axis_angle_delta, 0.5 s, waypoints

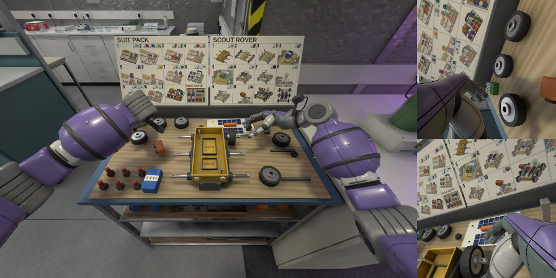R 598 -152 946, -13 82 -55, 97 -2 -25, 77, tips 15 1 124, 24 92 125, 6 93 125, -10 40 65. L 614 294 937, 0 64 -77, -100 2 2, 92, tips 15 7 124, 24 -100 125, 6 -100 125, -10 -40 66. Base. Head 0 45. Camera 166 0 1322, 71 0 -70, 0 -100 0

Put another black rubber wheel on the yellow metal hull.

right position: -0.6 -0.9 1.0; rotation: 0.22 0.97 -0.07 0.1; gripper: 7.7; thumb: 0.0 0.0 0.0; index: 0.0 0.1 0.0; middle: 0.0 0.0 0.0; ring: 0.0 0.0 0.1
left position: 1.9 0.5 -4.3; rotation: 0.93 -0.22 0.29 5.6; gripper: 9.2; thumb: 0.0 0.0 0.0; index: 0.0 0.0 0.0; middle: 0.0 0.0 0.0; ring: 0.0 0.0 0.0
base: 0.0 0.0 0.0
